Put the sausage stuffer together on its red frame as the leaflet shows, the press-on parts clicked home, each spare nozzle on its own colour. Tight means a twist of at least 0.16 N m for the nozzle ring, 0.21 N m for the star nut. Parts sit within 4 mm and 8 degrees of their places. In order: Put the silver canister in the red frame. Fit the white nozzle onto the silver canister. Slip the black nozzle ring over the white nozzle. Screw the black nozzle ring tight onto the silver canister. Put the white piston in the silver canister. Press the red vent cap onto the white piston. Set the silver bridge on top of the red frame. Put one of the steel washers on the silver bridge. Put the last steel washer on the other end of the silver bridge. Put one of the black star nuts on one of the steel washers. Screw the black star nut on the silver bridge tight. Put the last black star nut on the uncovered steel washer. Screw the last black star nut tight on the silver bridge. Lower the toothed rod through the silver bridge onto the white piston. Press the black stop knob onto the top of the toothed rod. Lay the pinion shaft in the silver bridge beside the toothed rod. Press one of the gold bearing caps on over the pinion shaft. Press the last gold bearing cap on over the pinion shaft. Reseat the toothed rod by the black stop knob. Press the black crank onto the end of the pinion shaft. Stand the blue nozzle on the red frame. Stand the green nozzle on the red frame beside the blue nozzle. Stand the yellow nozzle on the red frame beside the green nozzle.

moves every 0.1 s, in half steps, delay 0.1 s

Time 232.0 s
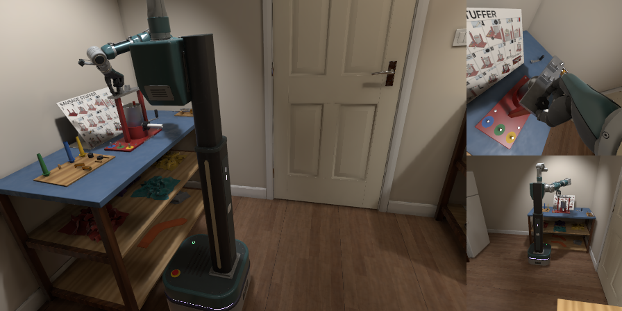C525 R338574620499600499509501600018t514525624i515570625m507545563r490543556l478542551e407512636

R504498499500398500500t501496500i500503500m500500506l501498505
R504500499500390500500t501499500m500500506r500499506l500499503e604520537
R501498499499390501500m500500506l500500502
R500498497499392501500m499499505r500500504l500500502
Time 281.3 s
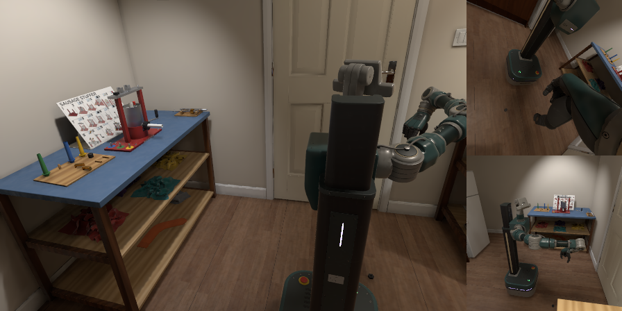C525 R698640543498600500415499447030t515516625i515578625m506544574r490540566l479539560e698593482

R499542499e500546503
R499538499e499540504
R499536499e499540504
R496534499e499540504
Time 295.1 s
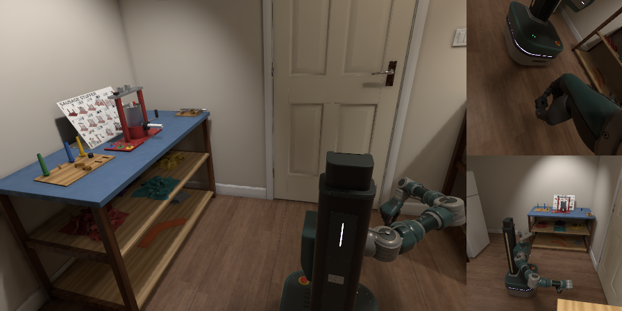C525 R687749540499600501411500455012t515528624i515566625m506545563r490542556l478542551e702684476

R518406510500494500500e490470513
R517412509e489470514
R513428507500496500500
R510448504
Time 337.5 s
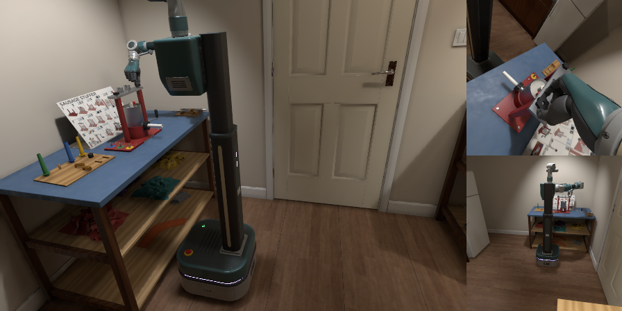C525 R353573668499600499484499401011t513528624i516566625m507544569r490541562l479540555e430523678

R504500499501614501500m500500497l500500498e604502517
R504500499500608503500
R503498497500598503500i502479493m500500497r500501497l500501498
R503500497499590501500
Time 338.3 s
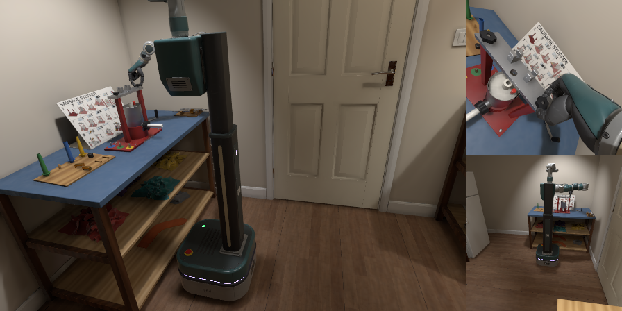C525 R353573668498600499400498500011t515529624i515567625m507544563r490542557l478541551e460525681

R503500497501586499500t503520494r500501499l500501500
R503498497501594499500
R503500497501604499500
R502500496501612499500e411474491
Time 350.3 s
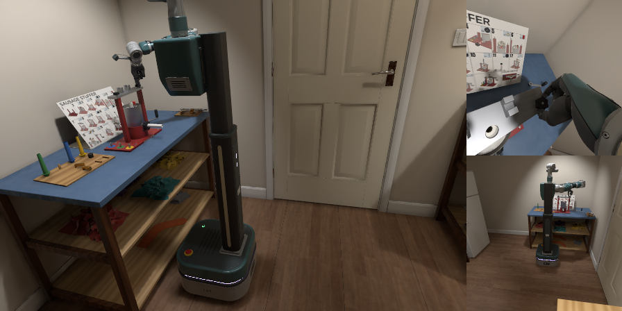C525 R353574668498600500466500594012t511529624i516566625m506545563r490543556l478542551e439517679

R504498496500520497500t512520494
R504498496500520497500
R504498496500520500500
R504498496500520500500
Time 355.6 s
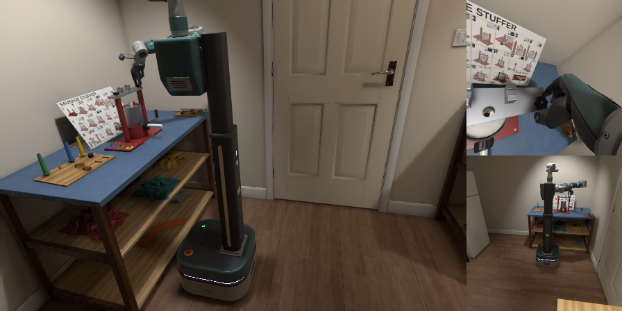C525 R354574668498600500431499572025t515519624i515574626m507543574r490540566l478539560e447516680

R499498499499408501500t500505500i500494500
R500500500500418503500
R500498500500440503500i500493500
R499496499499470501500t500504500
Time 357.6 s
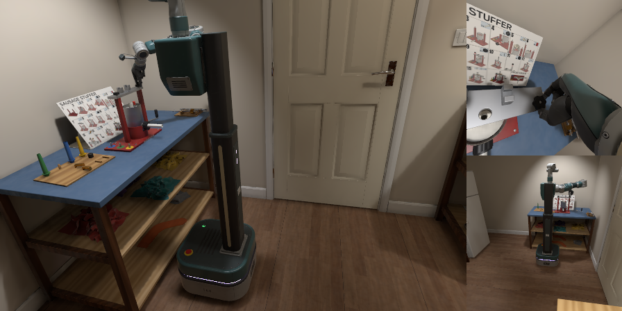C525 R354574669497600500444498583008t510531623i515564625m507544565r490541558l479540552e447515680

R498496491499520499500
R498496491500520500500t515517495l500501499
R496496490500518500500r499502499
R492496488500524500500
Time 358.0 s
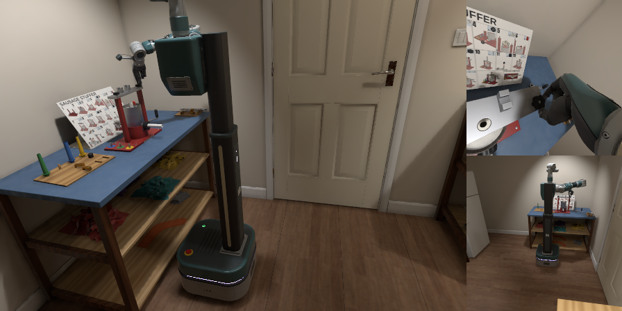C525 R355574669498600500457499590006t511533623i516562625m507545563r490542556l478541551e443513679

R491496490500538500500
R491496490499548501500e451484485
R488496489500554503500t514514495i502486495l500501500e450484483
R488496489501554501500t507516495i503481493e449488482
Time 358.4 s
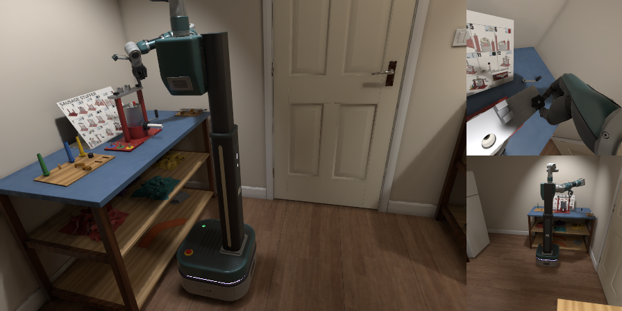C525 R355574669499600500485500599003t509535622i516561624m507545563r490543556l478541551e435511677

R486496491500554500500e449496482
R488496492499548501500e458496484
R489496491499534501500
R489496491499524501500
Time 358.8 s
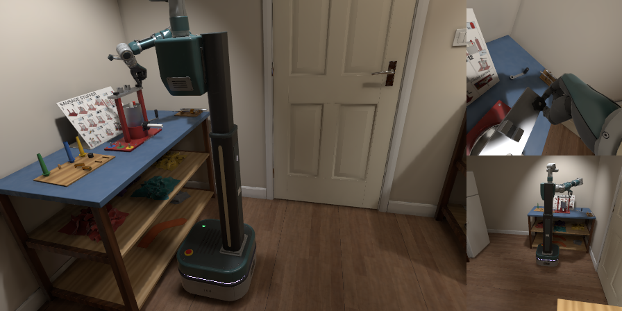C525 R355574669499600501521500598000t503539620i516560624m507545563r489543556l478542551e425510674

R489496491499520501500
R489496491499518501500
R488496492499518501500
R486494494499514501500t513511497i503480493
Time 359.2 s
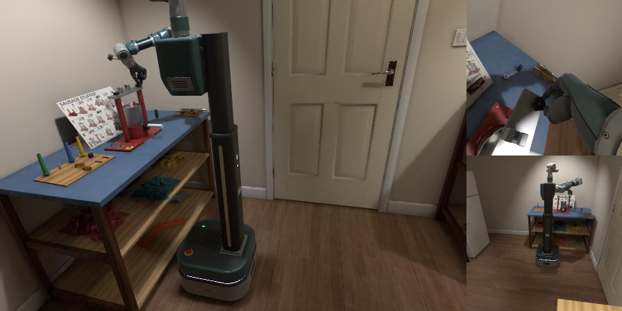C525 R355574668499600501535500594000t503541620i516560624m507544563r489543556l478542551e422510672

hold
hold
hold
Rt513510498i504480492
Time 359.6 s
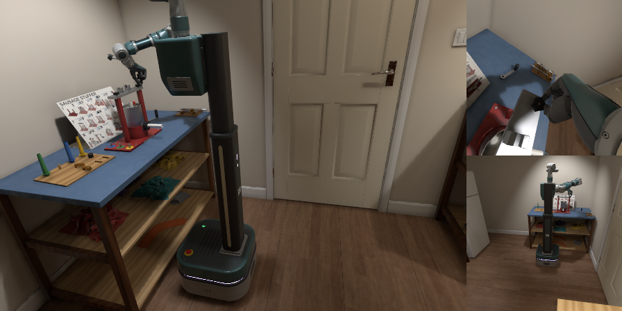C525 R355574669499600501540500592000t506547618i516558625m507544563r489543556l478542551e421510672

R497500497500500500500t510505499
hold
hold
hold
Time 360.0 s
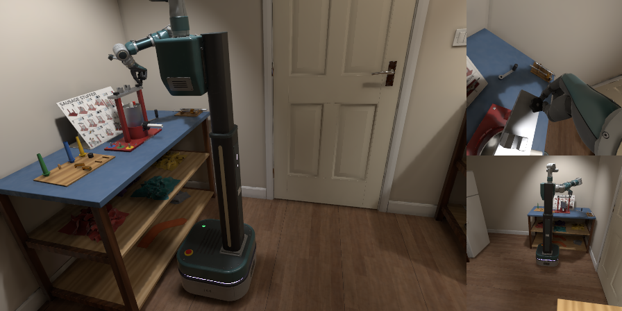C525 R356574669500600501540499591000t509547619i521556625m507545563r489543556l478542551e421510672

hold
R482498492499496501500t507501500i498485494m500500501r500500501l501499501
R478498490497494503500t507489504i497498498m500499505r500498504l501498503
R478498490t506476506i496513501m499499509r501497508l501499505
R481498491500490503500t505473506i498517501m499499509r500499505l500498505
R483498491500468503500t508470506i498518501r500500503l500499503
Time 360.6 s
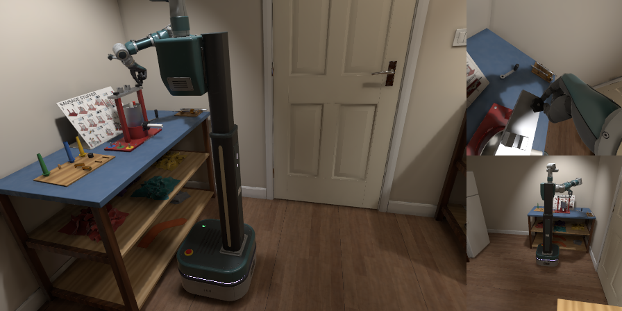C525 R355574669500600501539500592000t505544619i516563625m506543570r490540562l478541555e421510672

R485500489499440501500t513467506i499508500r500500502l500500502
R488502489497416500500t516464505m500500502l501500502e567504526
R490502492500400500500t519475502i500499500r500500502e586510530
R503500500500392500500t503501500i500499500r500500502e604524533
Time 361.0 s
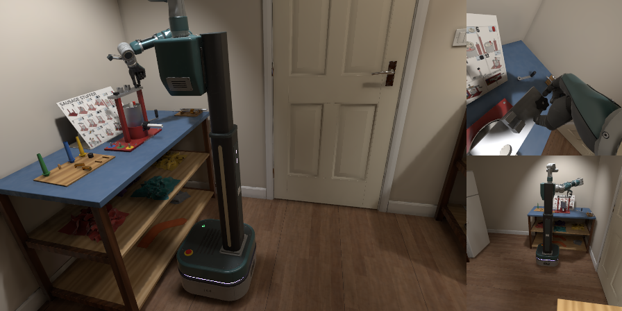C525 R352574667499600500492500600033t517511624i515575626m506543574r490541564l479540558e428510675

R508496500499392501500t497510500l500500501
R507496499499392501500t495512500m500501500
R503498497500392503500t497507500
R500498497500398503500
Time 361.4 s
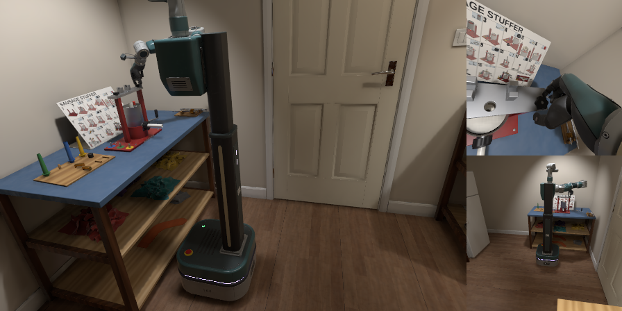C525 R353574668499600499425500566026t516518624i515575626m506543574r490541566l478539559e449516680

R499496499500408503500e550518501
R499496499500416503500t500504500i500494500
R500496500500422503500
R500498500500442503500t500504500i500494500
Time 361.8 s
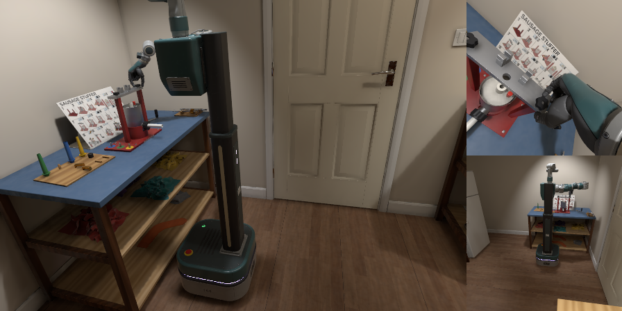C525 R353573668498600499400498507021t515521624i515572626m506544574r490541566l478540559e459521681

R500496500498472504500t500504500i500494500
R502498496499492501500t500504500i500494500
Rt500505500i500499500
R502498496t500502500
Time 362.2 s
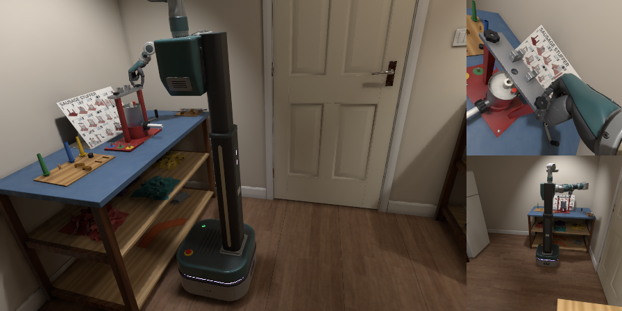C525 R353573669497600499401497488016t515525625i515568626m506544574r490541566l478540559e460522681

R503498497500504500500t500508498i501488497m500500499r500500499
R502498496500512500500t501515496i503479494m500500497r500500497l500500498
R502498496500526500500t502521493i504474491l501500497
R503498494500542500500m500500497r500500497
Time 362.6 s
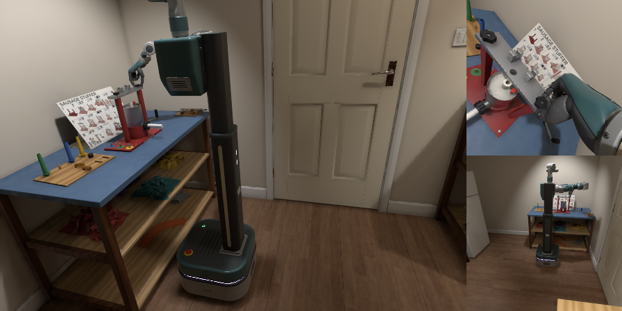C525 R353573669498600499400497494013t514527624i515566626m506544572r490541564l478540558e460522681

R504498496500552500500t503521493m500500497r500500497l501501498
R503498497501554499500t505521494i503476492m500500497l501500498
R503498497501556499500t507520494m500500497r500500497l500500498
R503498497500558500500e475482499
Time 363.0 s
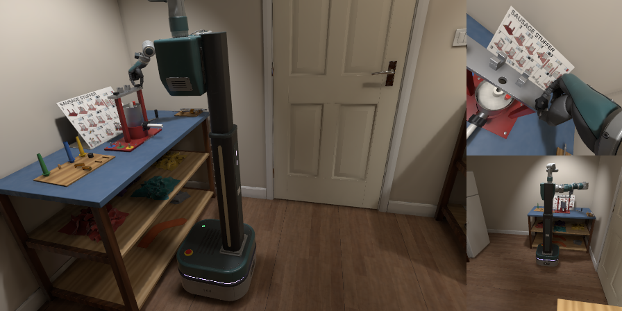C525 R353573668498600499404498529012t510528624i516565626m506544569r490540561l479540555e459521681

R503498497500558500500t511521494m500500497r500501497l500500498
R504498496501556499500
R504498496501548499500t514521494i503478492m500500497r500501498l500501498
R506498497501536499500
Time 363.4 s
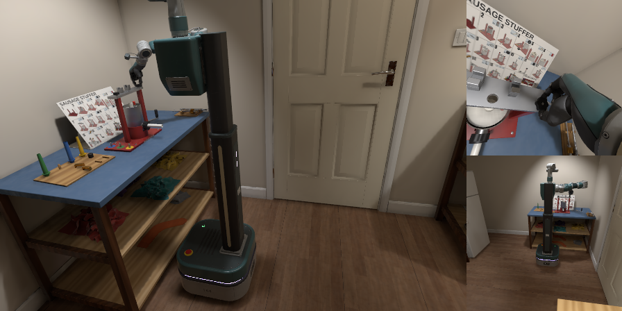C525 R352573668497600499423498564011t508528623i516565626m506544566r490541558l479540553e453518681

R503498497500488500500t516521494m500501498r499501498
hold
Rt517521493m500501499r500501499l500501499
hold
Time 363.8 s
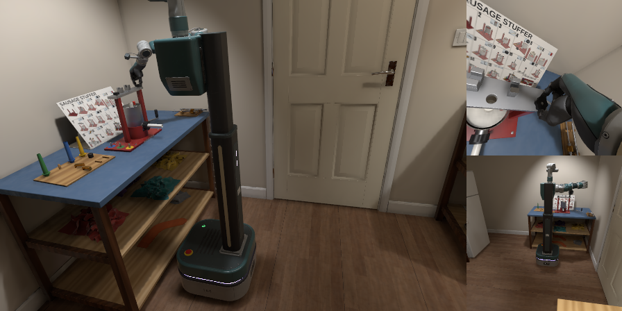C525 R353573668497600499421498562012t511528624i518565626m506545563r490542556l478541552e453518681

hold
R502498496500502503500t509513497i500486496
R500494497t502502500i500498500
R500476497500504503500t500499500i500501500
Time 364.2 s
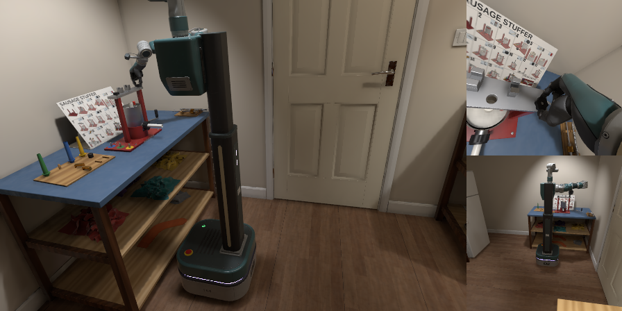C525 R353573668496600499421498562013t510528624i518565626m506545563r490542556l478542551e453518681

R500460497t500499500i500501500
R502466496t500499500i500502500
R503486497500500500500t502496500i500506500m500499503r500498502l500499501
R501498499t503493500i499508499m500498507r500499504l501498505
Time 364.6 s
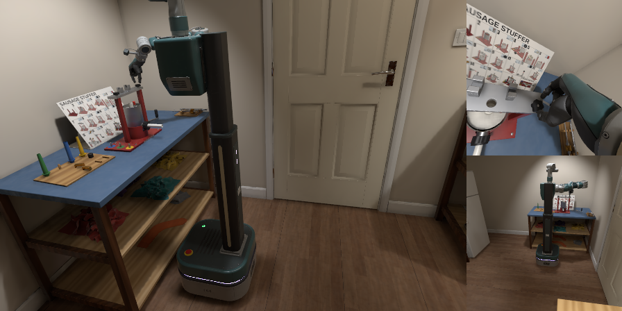C525 R353568668495600499422497563016t510526624i518567626m506545563r490542556l478542551e454517681

Rt503494500i498506499m500498508l500499504
Rt503496500m500500506r500499507l501499506
Rt502499500m500500504r500499505
Ri499500500r500499505l501499503
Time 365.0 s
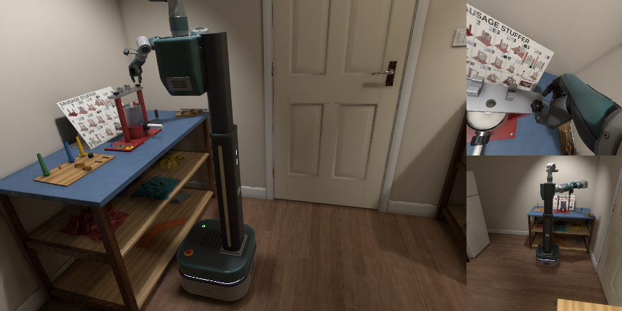C525 R353568668495600499422497563025t514519624i516574625m506543572r490540563l479540557e454517681

R500498497m500500502
Rl500500501
Rl500500501
hold
hold
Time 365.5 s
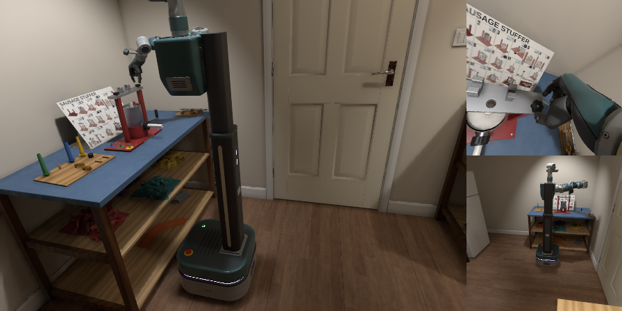C525 R352568668495600499422497563025t515519624i515575625m506543574r490540566l479539560e453517681

Rt500499501i500501501m500500501
Rt500493502i501509502m499501512
Rt500482502i502519501m498513534
Rt500474499i505523499m498544547
Rt501477497i504521497m499557536
Ri506513498m502543517
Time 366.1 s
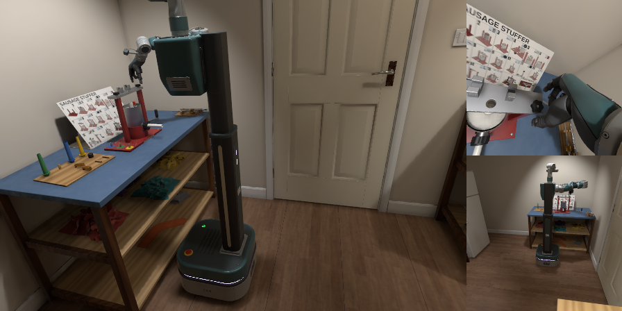C525 R352568668495600499422497563058t515502626i517593627m504557610r490540566l479539560e453517681

Rm502525501
Rm502510499
hold
hold
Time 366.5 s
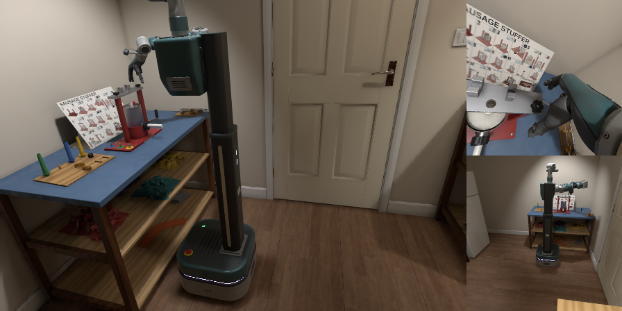C525 R352568668495600499422497563096t515489623i523605625m506604625r490540566l479539560e453517681

hold
R512510513500508500500t500504501i500498500m500499500
R527524533500518500500t500511501i500493501m500493500
R541538552499530499500t499516501i500489500m500488500
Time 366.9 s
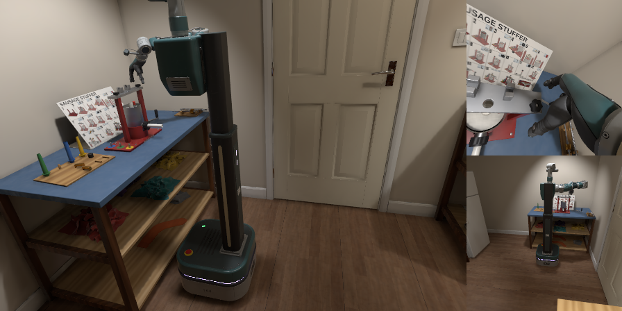C525 R354569670495600499425497566096t516491624i523601626m507605625r490540566l479539560e454518681

R548544565499536499500t499513500i501493499m500488500
R552550572501538499500t500512500m500488500
R556552574501538499500t500513500i500494499m500488500
R556552574500538497500t500514500i500489500m500488500
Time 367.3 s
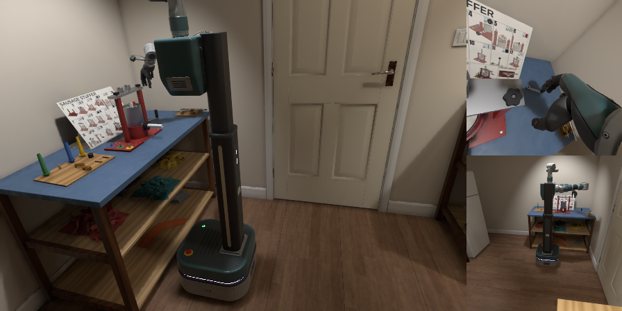C525 R363579685496600499444498583068t515508624i524592625m506590625r490540566l479539560e461523681

R556552576500536497500t500512500i500488500m500488500
R554552575501534499500t500509500i500488500m500488500
R556552574500534500500t500507500i500488500m500488500
R557552575500532500500t500502500i500493500m500495500
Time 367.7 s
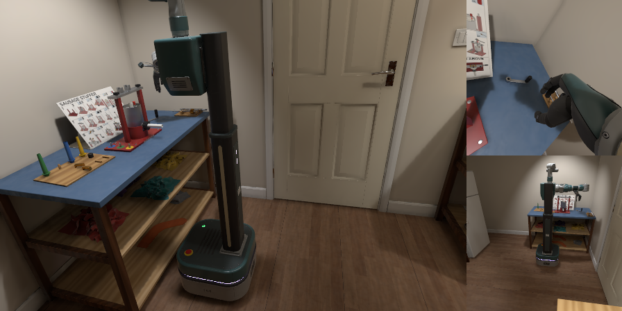C525 R375591702497600499467499595038t515522625i524577626m506574625r490540566l479539560e467527681

R556552576501532499500t500502500i500494500m500496500
R554552575501530499500t500502500i500498500
R554550575501528499500t501509498i500495499m500495499r500501498l500500498
R557552575500528500500t500501500i500499500m500499500r499500500l501500500
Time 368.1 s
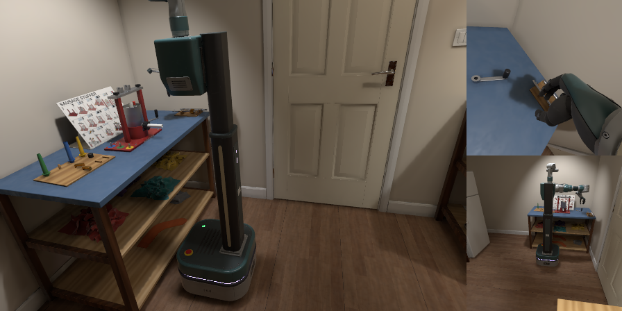C525 R386602718497600499490500599028t515526625i524569626m506568625r490540566l479539560e470529681

R556552574500526500500t500498500m500501500r500500501l500500501
R554550575501524499500r500500501l500500501
R554550575501524499500
R556550576501524499500
